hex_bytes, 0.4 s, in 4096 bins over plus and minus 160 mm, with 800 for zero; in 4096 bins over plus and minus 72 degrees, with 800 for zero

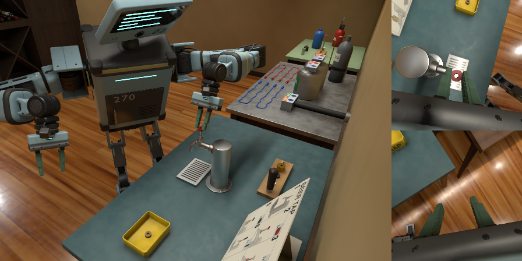R -457 580 651, 6 91 -41, -79 -21 -58, 50. L 33 525 854, -21 90 -38, -88 -1 47, 19. Base. Camera 1533, 1 54 84, 100 -2 0

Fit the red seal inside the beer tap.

8008008008008008008A77EB801826801811801E76800800800
